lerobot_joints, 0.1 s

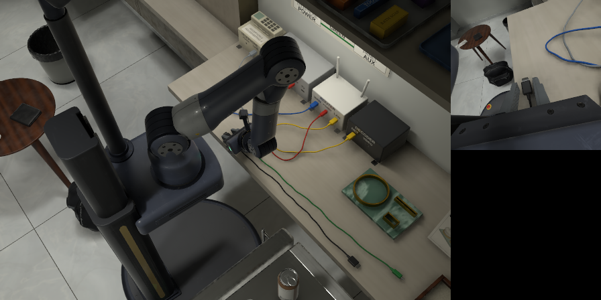R joints 22 64 121 -114 -49 -6, 283 76 24, -7 78 -63, 100 9 0, 29. Torso joints 536. Camera -165 -816 1418, 24 51 -83, 84 -54 -9
{"j1.pos": 22.2, "j2.pos": 64.2, "j3.pos": 120.6, "j4.pos": -113.7, "j5.pos": -49.2, "j6.pos": -5.7, "grip.pos": 26, "t1.pos": 535.5}

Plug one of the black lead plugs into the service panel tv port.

{"j1.pos": 22.1, "j2.pos": 65.2, "j3.pos": 120.1, "j4.pos": -113.0, "j5.pos": -48.9, "j6.pos": -6.4, "grip.pos": 26, "t1.pos": 535.6}
